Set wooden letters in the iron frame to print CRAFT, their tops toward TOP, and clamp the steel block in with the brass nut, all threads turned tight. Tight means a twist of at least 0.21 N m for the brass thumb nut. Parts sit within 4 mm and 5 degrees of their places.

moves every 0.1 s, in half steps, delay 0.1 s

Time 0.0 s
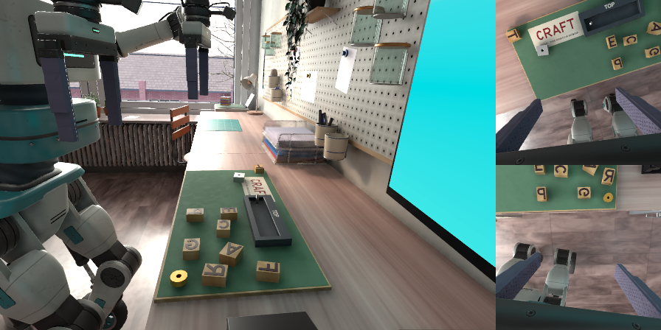C519 R435529367500600500496500400128e392437311 L467519441500600500496500400128e441466510

hold
B505500503
B518500512
B534501521
B543501526
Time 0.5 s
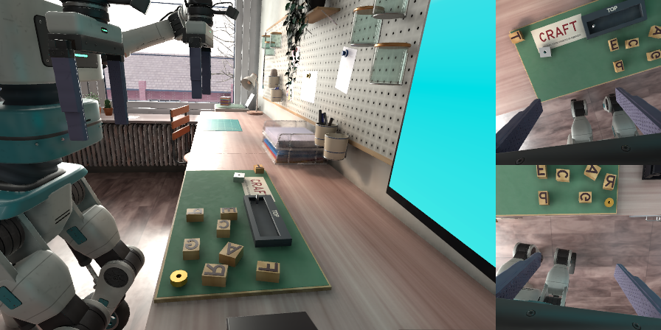C519 R440529369501600500498500400128e396437311 L471519443501600500498500400128e443466511

B541501525
B529500518
B512500508
hold
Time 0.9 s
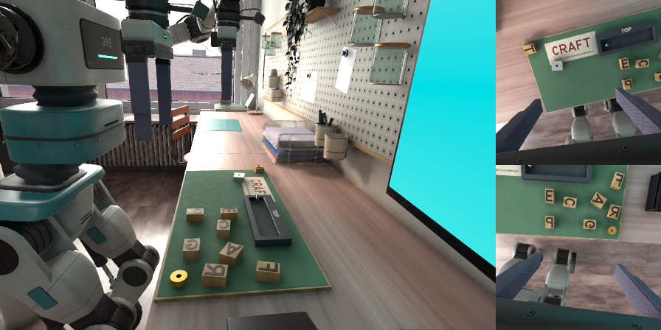C519 R460529375500600500504500400128e421437314 L486520451500600499505499400128e453466517

hold
hold
hold
hold
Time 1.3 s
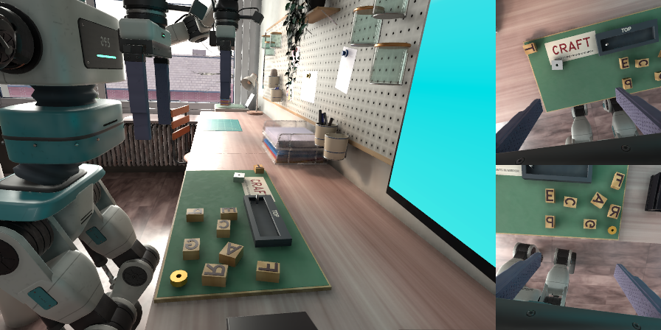C519 R459529374500600500504500400128e421437314 L485519450500600500505500400128e453466517

hold
hold
R501500498
R507498492501504498500
R513494484502508496500
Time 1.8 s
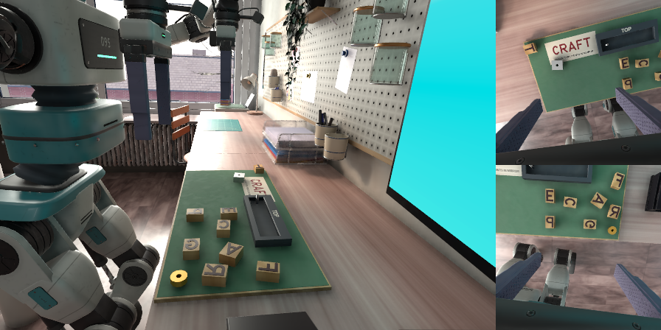C519 R459529374500600500504500400128e421437314 L485519450500600500505500400128e453466517

R518492476503512495500
R522490469505514496500e472510476
R524488461506518494500e465512472
R525488454507522492500e461520467
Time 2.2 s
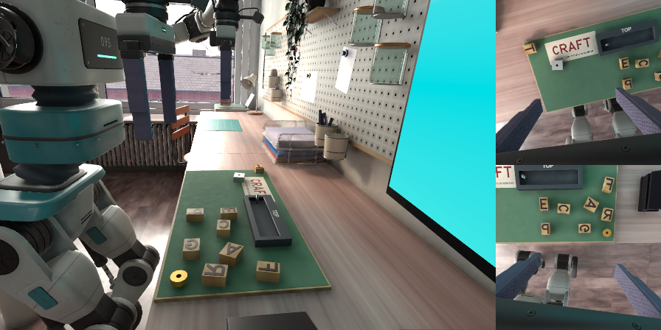C519 R463527369504600503496503400128e417439310 L485519450500600500505500400128e453466517

R526490448509524491500e459528462
R527492442511524492500e459536459
R526496441511526492500e459544459
R521502441513526493500e459554459
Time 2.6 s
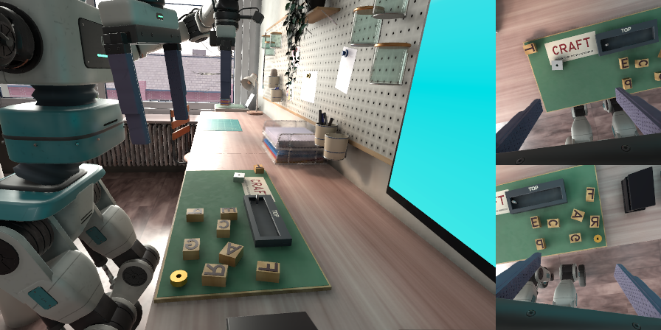C519 R469525358510599509479511403128e408446301 L485519450500600499505499400128e453466517

R519510444515526497500e463562459
R516520450517524498500e469570460
R514530458519522499500
R513538468520518502500e485582469
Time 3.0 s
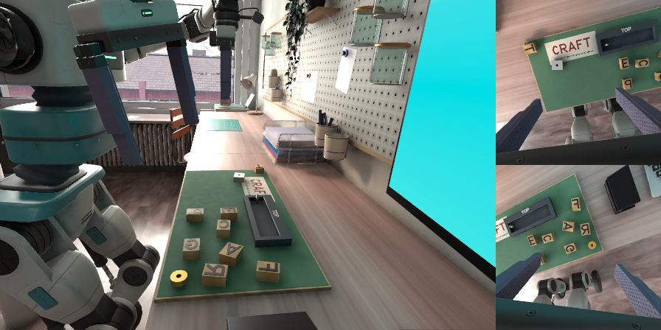C519 R473527346516597519461524411128e399460292 L485519450500600499505499400128e453466517

R513548484520514504500e499584477
R515554501519510506500e512590482
R514558519517504507500e527594488
R515560535514498508500
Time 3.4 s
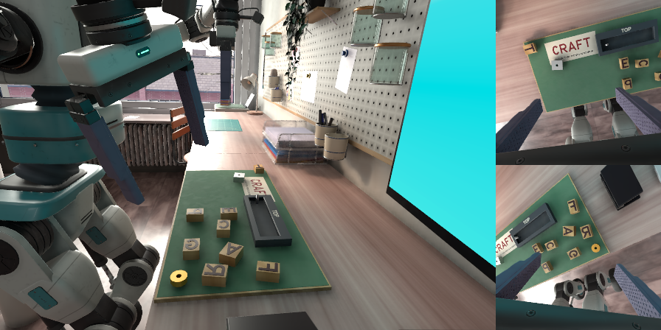C519 R476537342517593533451537421128e398480286 L485519450500600500505500400128e453466517

R516560550513492509500e550586505 Le500502500
R515558563511488509500e563574514
R518552576506484506500e573564522
R513550580501480507500e578556529
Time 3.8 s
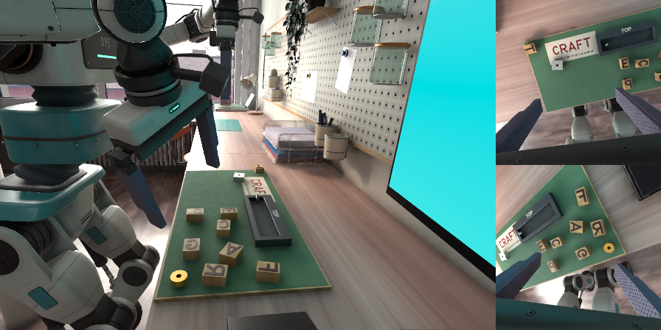C519 R480550352509590543453542422128e409498286 L485519450500600500505500400128e453466517

R511542579497478505500e583540536
R509536578494476503500e582522538
R511530572488474500500e582512543
R510526565485474499500e580504549
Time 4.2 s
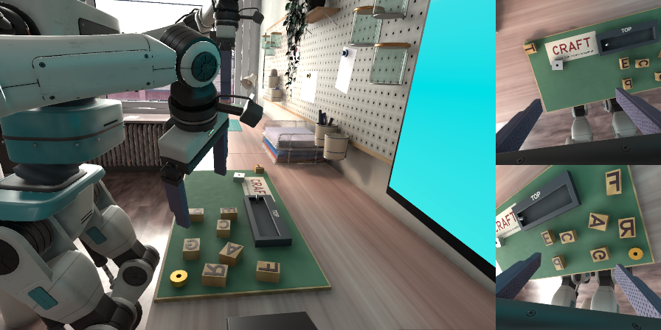C519 R483560370497591542465538415128e427508294 L485519450500600500505500400128e453466517

R509524555481476497500e571492546
R510520544481476494500e565482547
R510516535479478493500e559476546
R511512526479480493500e551476544
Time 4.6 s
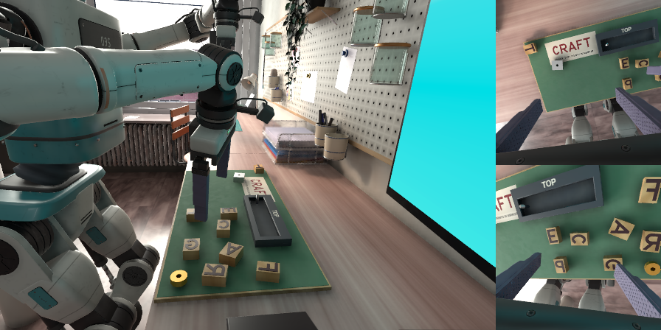C519 R485565382492596528483526405128e444506304 L485519450500600500505500400128e453466517

R513508518480482491500e545472543
R514506512480484491500e537468536
R514504508482488490500e530470533
R513502505486490492500e523478529
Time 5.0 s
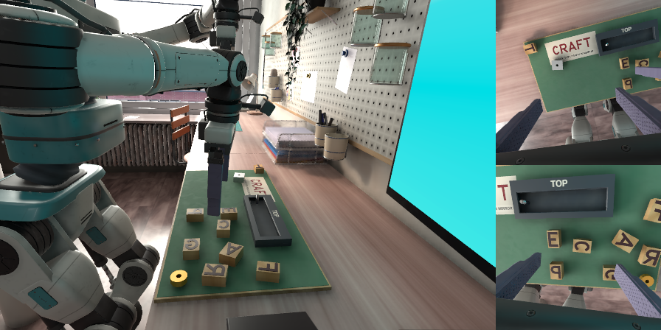C519 R488567387495599511498511401128e455500314 L485519450500600500505500400128e453466517

R511500501488492493500e517486523
R507500499491494495500e512484516
R504502500495498497500
hold
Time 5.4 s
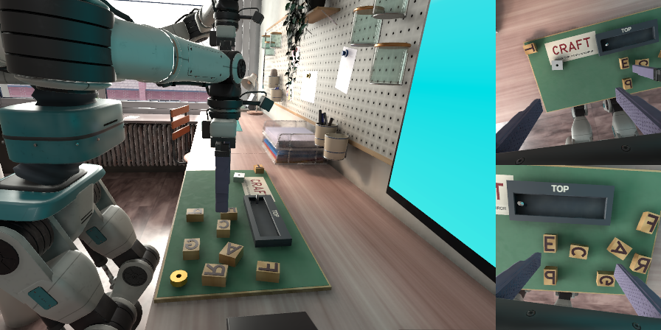C519 R490568387500600501504501400128e459496319 L485519450500600500505500400128e453466517

hold
hold
R500500500500500500460
R500500500500500500460
R500500500500500500460
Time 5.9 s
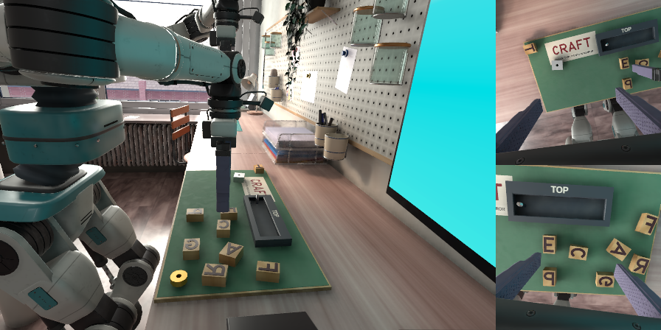C519 R491568387500600500504500400128e459495319 L485519450500600500505500400128e453466517

hold
R500500500500500500460
R500500500500500500464
hold
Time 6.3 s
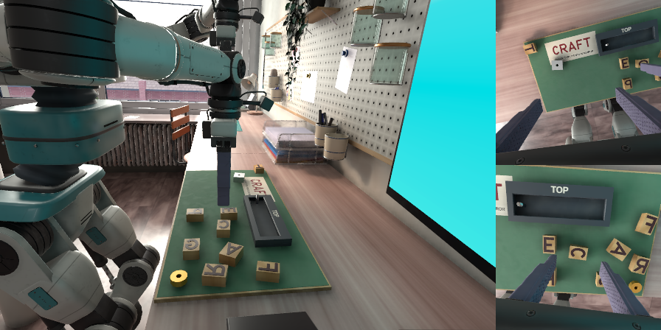C519 R491568387500600500504500400065e459495319 L485519450500600500505500400128e453466517

hold
hold
R500512500
R500528500
R500556500
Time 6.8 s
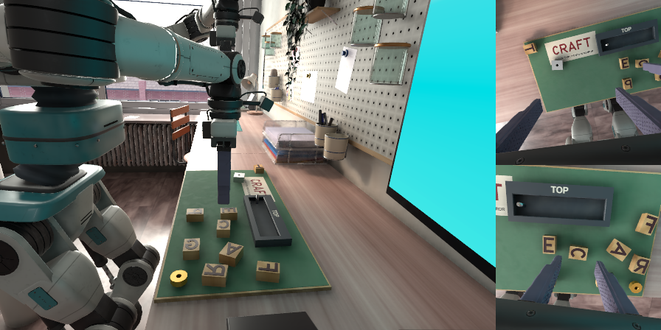C519 R491568387500600500504500400058e459496319 L485519450500600500505500400128e453466517

R500582500
R497578501
R497556501
R500532500
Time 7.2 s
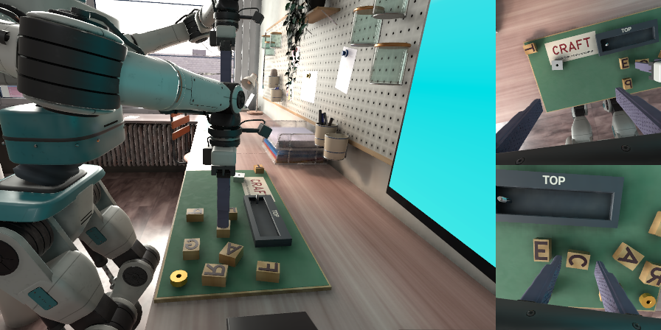C519 R490583387500600500504500400058e459503320 L485519450500600500505500400128e453466517

R500516500500502500476
R500508500
hold
hold
